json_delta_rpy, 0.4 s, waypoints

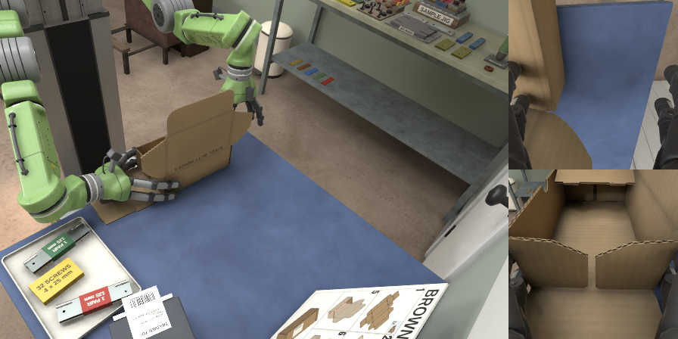R 502 -90 29, 3 96 -29, 100 -2 3, 126, tips 18 -75 146, 18 76 146, -18 74 146, -18 -75 146. L 535 144 81, 12 -2 -99, 6 100 -1, 126, tips 18 74 147, 18 -75 146, -18 -74 147, -18 74 147. Base. Camera 1033 -434 700, -41 58 -71, 71 69 16

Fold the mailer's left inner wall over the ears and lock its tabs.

{"right": {"position": {"x": -0.1, "y": -0.4, "z": -0.2}, "rotation": {"roll": 0.3, "pitch": 1.4, "yaw": 0.0}, "thumb": {"thumb_x": 0.0, "thumb_y": 1.7, "thumb_z": 0.4}, "index": {"index_x": 0.0, "index_y": -3.5, "index_z": 1.6}, "middle": {"middle_x": 0.0, "middle_y": -8.2, "middle_z": 0.3}, "ring": {"ring_x": 0.0, "ring_y": 2.3, "ring_z": 0.0}}, "left": {"position": {"x": -1.4, "y": -1.4, "z": -4.0}, "rotation": {"roll": 0.9, "pitch": -0.2, "yaw": 0.7}, "thumb": {"thumb_x": 0.0, "thumb_y": -0.4, "thumb_z": -0.7}, "index": {"index_x": 0.0, "index_y": 2.0, "index_z": 1.0}, "middle": {"middle_x": 0.0, "middle_y": 0.4, "middle_z": 0.0}, "ring": {"ring_x": 0.0, "ring_y": -0.5, "ring_z": 0.0}}, "base": {"forward": 0.0, "left": -0.3, "turn_left": 0.0}}
